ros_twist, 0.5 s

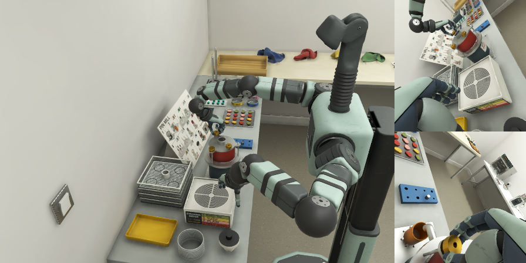R 522 -295 213, -1 0 -100, -86 -52 1, 19, tips 12 23 104, 21 54 106, 5 54 105, -9 36 47. L 387 202 294, 0 0 -100, -50 87 0, 81, tips 13 11 103, 18 -89 104, 3 -90 105, -11 -90 102. Base. Camera 290 1048 1118, 20 -81 -55, -98 -20 -5

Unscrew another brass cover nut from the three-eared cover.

right_twist: {linear: {x: -0.001, y: -0.002, z: -0.001}, angular: {x: 0.00, y: 0.00, z: -0.05}}
right_gripper: {position: 0.020}
right_thumb: {thumb_x: -0.004, thumb_y: -0.039, thumb_z: 0.012}
right_index: {index_x: 0.005, index_y: 0.027, index_z: 0.007}
right_middle: {middle_x: 0.001, middle_y: 0.016, middle_z: 0.006}
right_ring: {ring_x: 0.000, ring_y: 0.000, ring_z: 0.000}
left_twist: {linear: {x: 0.000, y: 0.000, z: 0.000}, angular: {x: 0.00, y: 0.00, z: 0.00}}
left_gripper: {position: 0.081}
left_thumb: {thumb_x: 0.000, thumb_y: 0.000, thumb_z: 0.000}
left_index: {index_x: 0.000, index_y: 0.000, index_z: 0.000}
left_middle: {middle_x: 0.000, middle_y: 0.000, middle_z: 0.000}
left_ring: {ring_x: 0.000, ring_y: 0.000, ring_z: 0.000}
cmd_vel: {linear: {x: 0.000, y: 0.000}, angular: {z: 0.000}}
